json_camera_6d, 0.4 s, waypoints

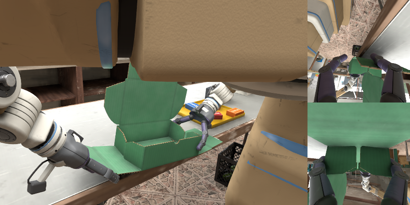R 95 120 739, -68 66 -32, 61 27 -74, 126, tips 0 -84 139, 0 80 141. L -117 161 489, 42 60 68, -80 -11 59, 58, tips 0 38 146, 0 -37 147. Base. Camera 1183, 4 -95 -32
{"right": {"position": [0.095, 0.120, 0.739], "rotation": [0.401, 0.702, 0.588, 0.609, 0.275, -0.744], "gripper": 0.126, "thumb": [0.000, -0.084, 0.139], "index": [0.000, 0.080, 0.141]}, "left": {"position": [-0.117, 0.161, 0.489], "rotation": [-0.422, 0.795, -0.436, -0.804, -0.107, 0.585], "gripper": 0.058, "thumb": [0.000, 0.038, 0.146], "index": [0.000, -0.037, 0.147]}, "base": [0.000, 0.000, 0.000]}

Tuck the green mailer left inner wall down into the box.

{"right": {"position": [0.094, 0.121, 0.738], "rotation": [0.400, 0.700, 0.592, 0.612, 0.277, -0.741], "gripper": 0.126, "thumb": [0.000, -0.074, 0.144], "index": [0.000, 0.064, 0.147]}, "left": {"position": [-0.128, 0.117, 0.534], "rotation": [-0.896, 0.440, -0.065, -0.383, -0.688, 0.616], "gripper": 0.058, "thumb": [0.000, 0.038, 0.146], "index": [0.000, -0.037, 0.147]}, "base": [0.000, 0.000, 0.000]}
